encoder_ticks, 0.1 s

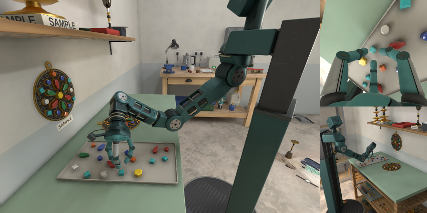R joints -57 47 78 58 -103 124, 258 513 56, -22 19 -96, 72 -63 -29, 33, tips 0 -25 153, 21 12 153, -21 12 153. Torso joints 511. Base. Camera -153 714 478, 63 -66 -40, -72 -69 0
1405,2580,2934,2710,881,3454,33,0,-25,153,21,12,153,-21,12,153,511,0,0,2048

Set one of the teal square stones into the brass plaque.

1392,2577,2922,2721,895,3443,33,0,-26,153,21,13,153,-22,13,152,511,0,0,2048
